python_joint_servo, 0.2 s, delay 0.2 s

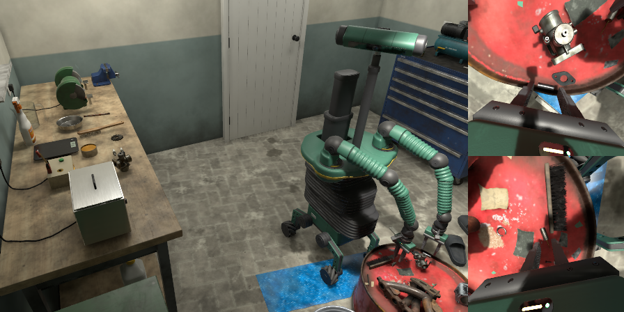R joints -25 99 12 55 -25 28 -44, 461 54 57, 0 0 -100, -100 0 0, 27. L joints 15 95 10 66 -28 22 119, 503 261 59, 0 0 -100, -95 -31 0, 57. Torso joints 437. Base. Camera 1231 -1393 1621, -75 38 -55, 45 89 0
right.servo_j([-0.444, 1.722, 0.202, 0.968, -0.434, 0.488, -0.771])
right.gripper.move(0.027)
left.servo_j([0.260, 1.656, 0.174, 1.147, -0.492, 0.376, 2.076])
left.gripper.move(0.057)
torso.move(0.437)
base.move(0.000, 0.000, 0.000)

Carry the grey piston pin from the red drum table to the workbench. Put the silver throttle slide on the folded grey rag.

right.servo_j([-0.443, 1.740, 0.207, 0.953, -0.450, 0.482, -0.807])
left.servo_j([0.259, 1.678, 0.174, 1.119, -0.482, 0.382, 2.083])
